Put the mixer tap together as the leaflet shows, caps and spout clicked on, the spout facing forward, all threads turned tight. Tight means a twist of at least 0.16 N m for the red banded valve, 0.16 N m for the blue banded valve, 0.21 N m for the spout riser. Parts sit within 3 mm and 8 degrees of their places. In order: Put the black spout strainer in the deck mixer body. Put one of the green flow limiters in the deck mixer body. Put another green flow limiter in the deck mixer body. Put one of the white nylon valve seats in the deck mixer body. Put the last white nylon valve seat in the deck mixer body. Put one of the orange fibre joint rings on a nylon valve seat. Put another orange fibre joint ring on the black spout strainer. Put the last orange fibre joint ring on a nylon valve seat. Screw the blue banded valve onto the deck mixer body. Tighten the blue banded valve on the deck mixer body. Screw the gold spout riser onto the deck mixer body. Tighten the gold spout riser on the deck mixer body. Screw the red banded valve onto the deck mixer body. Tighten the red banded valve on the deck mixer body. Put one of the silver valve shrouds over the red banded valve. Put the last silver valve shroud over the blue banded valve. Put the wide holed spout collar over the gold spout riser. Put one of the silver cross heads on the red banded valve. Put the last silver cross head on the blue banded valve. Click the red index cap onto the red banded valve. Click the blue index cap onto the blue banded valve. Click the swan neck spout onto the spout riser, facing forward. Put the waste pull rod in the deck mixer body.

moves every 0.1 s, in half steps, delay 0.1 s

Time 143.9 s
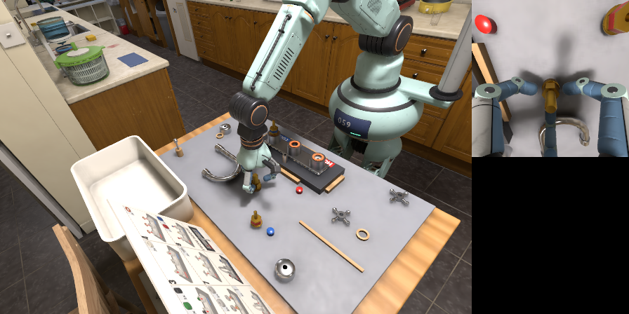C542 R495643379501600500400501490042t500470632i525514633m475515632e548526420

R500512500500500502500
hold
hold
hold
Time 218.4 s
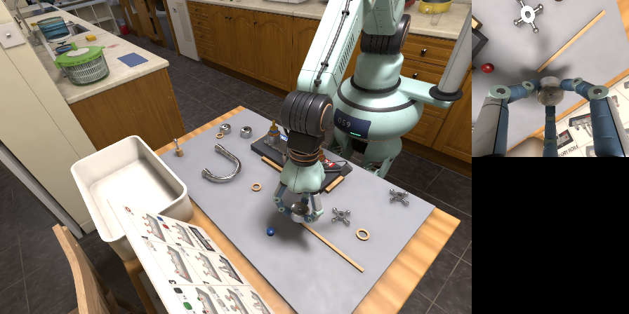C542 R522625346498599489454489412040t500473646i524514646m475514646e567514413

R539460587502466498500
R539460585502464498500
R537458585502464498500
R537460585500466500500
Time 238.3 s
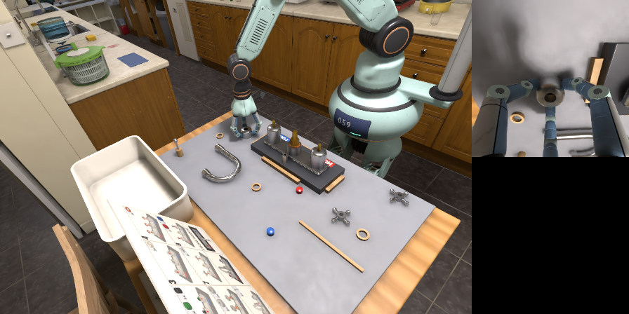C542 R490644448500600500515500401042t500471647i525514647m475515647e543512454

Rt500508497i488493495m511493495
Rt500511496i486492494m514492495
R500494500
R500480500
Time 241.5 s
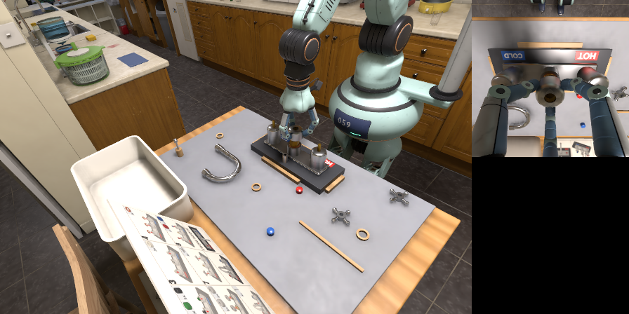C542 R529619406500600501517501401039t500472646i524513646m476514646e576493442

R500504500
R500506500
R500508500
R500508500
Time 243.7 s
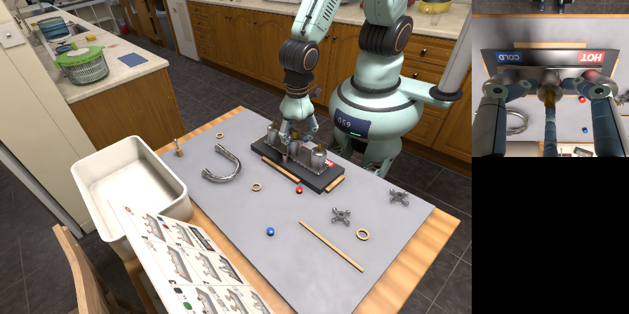C542 R529622406500600501517501401051t500466646i528516646m471517646e574494441

R500458500
R500458500i501501500
R500464500
R500480500t500499500
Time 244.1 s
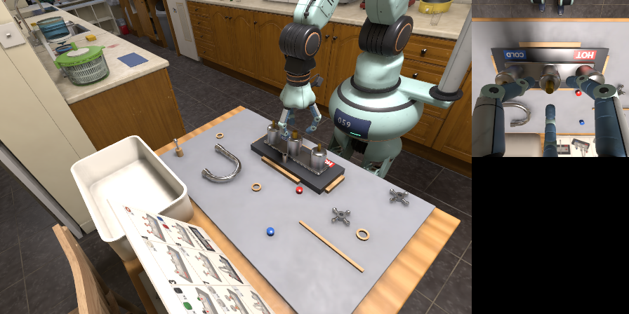C542 R529613406500600501517501401057t500464646i532518647m468518647e579491444

hold
hold
R512490490500496500500t500505500i496498500m504498500
R528480478500492500500t500510500
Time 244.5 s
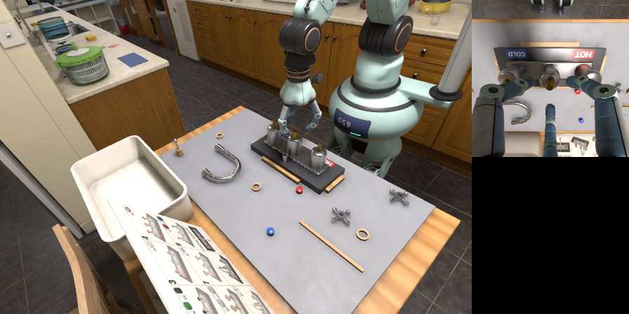C542 R530612405500600501518501402056t500464646i531518647m469518647e580491445

R547488467500490500500t500506500i496498500m504497500
R559502457500488500500t500504500i496498500m504497500
R567512449498486500500t500502500i496498500m504498500
R575518443498484498500t500500501i499500500m501500500
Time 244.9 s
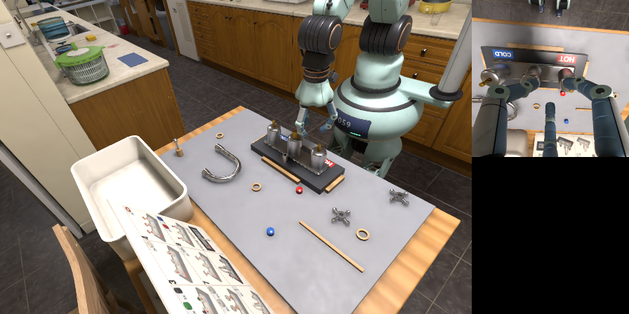C542 R542611396499600500527501404043t500472646i526515647m474515647e585490443

R579524441500482498500t500504499i495497498m505497498
R577526441500482500500t500501500i498499500m502499500
R577528441498484498500t500504499i495497499m505497499
R579528441498484498500t500499501i502501501m498501501
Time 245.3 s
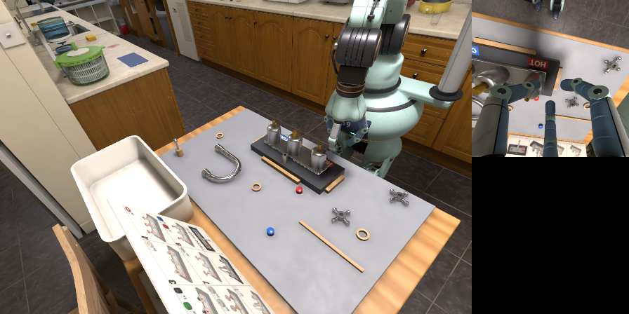C542 R559617383500600501539501408036t500474646i523513646m477513646e588492435

R577526443498484498500i501500501m499500501
R579528441498482498500
R577532441498482500500
R575534443498484500500
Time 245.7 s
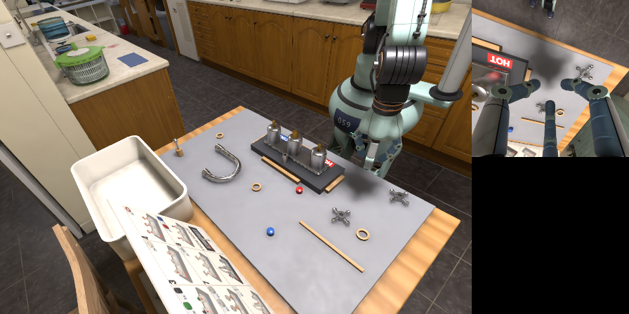C542 R576623370499600501551501414038t500473647i524514647m476513647e592496425

R569538449498484498500
R559542455498484498500
R545546467500488498500
R532546475498490498500
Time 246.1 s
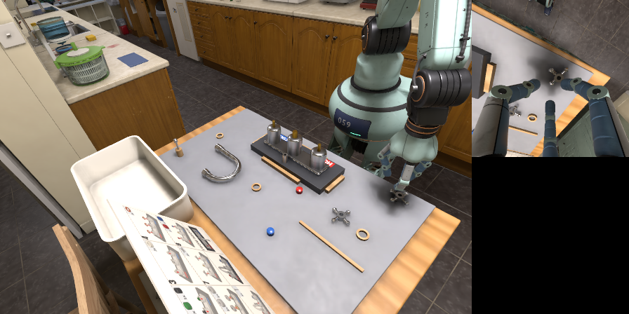C542 R590634359500600501561501421038t500473647i524514647m476513647e596502413

R518540484498492500500
R508532494
R504518498500498500500
R500506500
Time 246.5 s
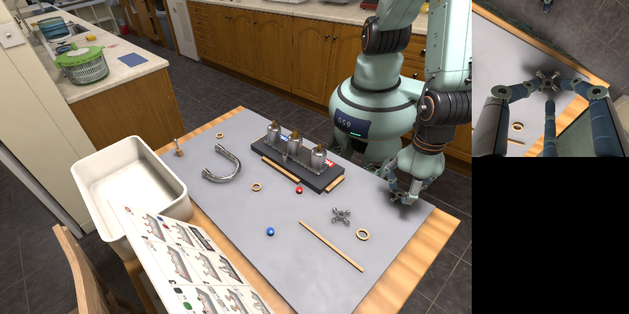C542 R592640358500600500563501422038t500473647i524514647m476513647e596506408

hold
R500500500
R500500500
R496502498498502500500
R492504498498504498500
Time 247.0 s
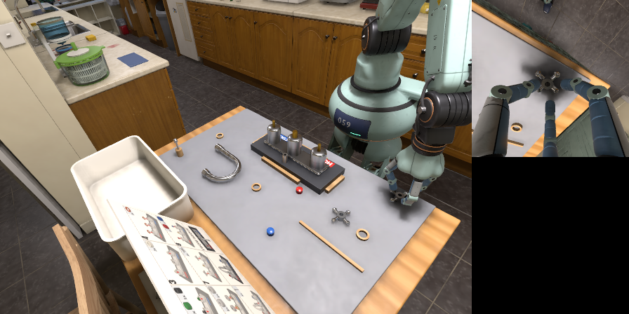C542 R591640357500600500563500422038t500473647i524514647m476513647e596506408

R490506498500506498500
R494506498
R498508498
R500508500
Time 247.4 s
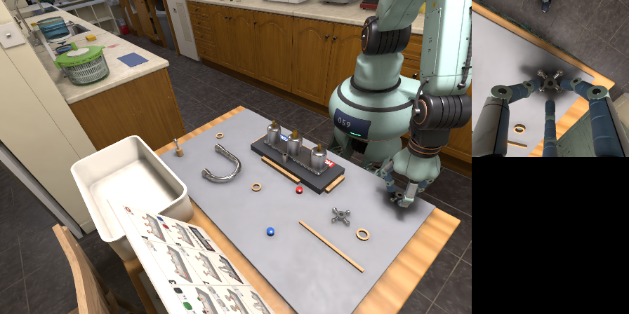C542 R590641357501600500561499421038t500473647i524514647m476513647e595508407

R500508500
R500508500
R500508500
R500508500
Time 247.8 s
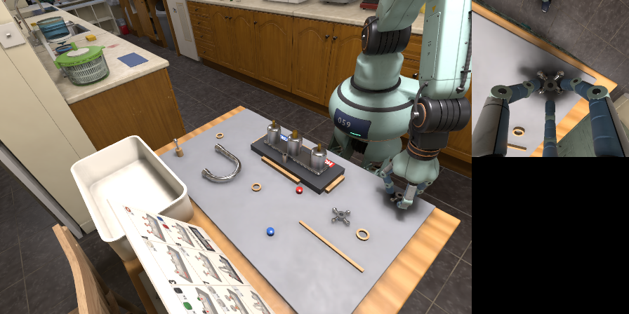C542 R590643357501600500561499421038t500473647i524514647m476513647e595509406

R500508500
R500508500
R500506500
R500504500
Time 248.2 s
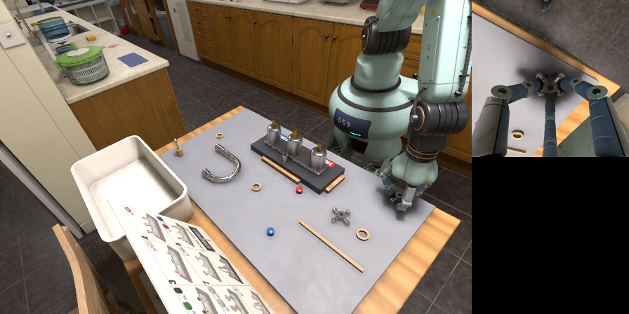C542 R590645357501600500561499421038t500473647i524514647m476513647e595510405

R500506500
R500506500
R500504500
R500500500
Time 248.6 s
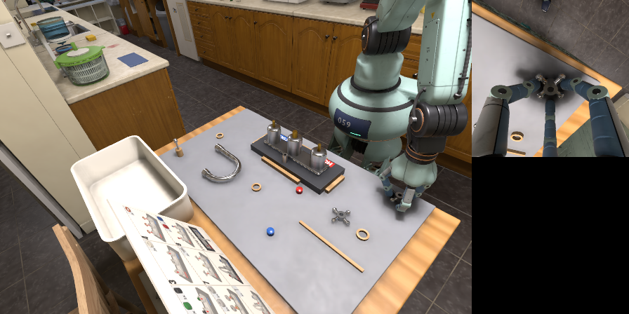C542 R590645357500600500561499421038t500473647i524514647m476513647e595510404

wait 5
Rt500506500i495497500m505498500
hold
Rt500506500i495497500m505497500
Rt500506500i495497500m505497500
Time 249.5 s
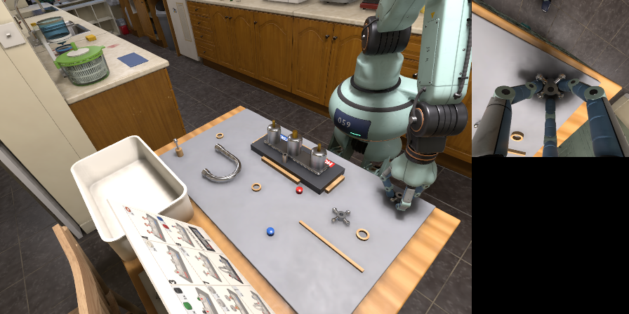C542 R590645357500600500561499421028t500479647i519511647m481511647e595510404

Rt500506500i495497500m505497500
Rt500501500i499500500m505497500
Rt500500499m505497500
Rm505497500
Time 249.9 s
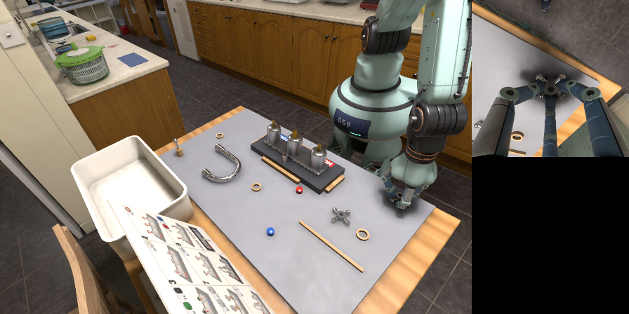C542 R590645357501600500561499421021t500481647i518511647m486508647e595510404

Rm505497499
Rm505497499
Rm505497500
Rm504498500
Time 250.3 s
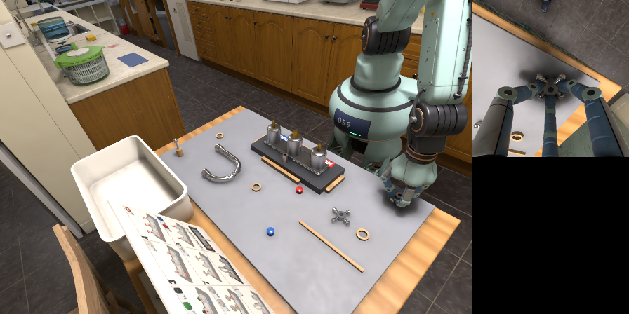C542 R590645357501600500561499421017t500480647i518511647m492505647e595510404

Rm504497500
Rt500504499i495497498m503498498
R500502500t500507497i491494496m507496495
Rt500507497i490494495m507496495
Ri492495496m505497496
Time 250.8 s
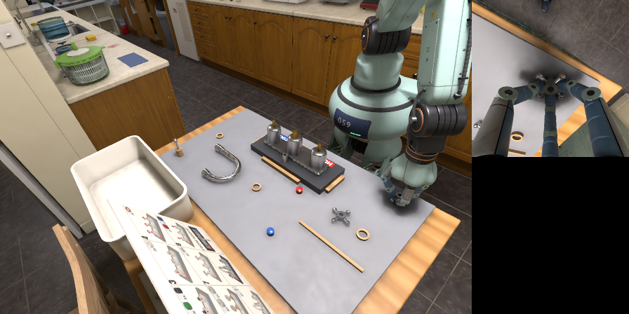C542 R590646357501600500561499421014t500481646i516510647m494503646e595510404

Rt500505498i493495497m504498497
Ri494495497
Ri494494497
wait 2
R498486502
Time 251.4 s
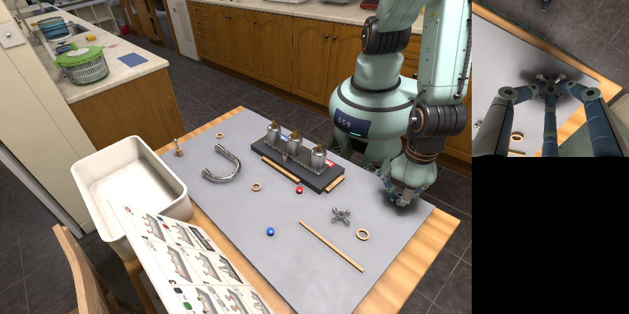C542 R590646357500600500561499421013t500482646i516510646m494503646e595510404

R494470504500498500500
R480458512502496500500
R464452521502492500500
R447446531502490500500
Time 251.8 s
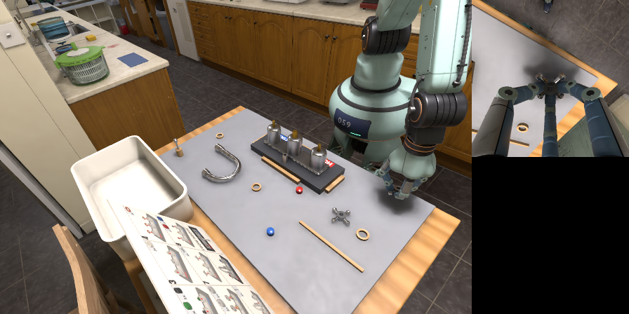C542 R585637360500600500563500423013t500481646i516510647m494503645e593505411

R435444539502488500500t500507497i493493496m505497497
R427442543504486500500i492492495m506497497
R423442547504486500500t500508497i491492495m507497497
R419444547504486500500
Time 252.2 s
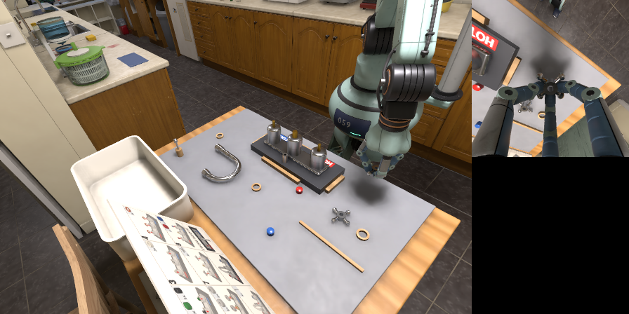C542 R570624369501600502571501429013t500481646i516510646m495503645e589497423

R419446547504484500500
R421450545504486500500m506497496
R425456543504488502500
R433464539504488502500
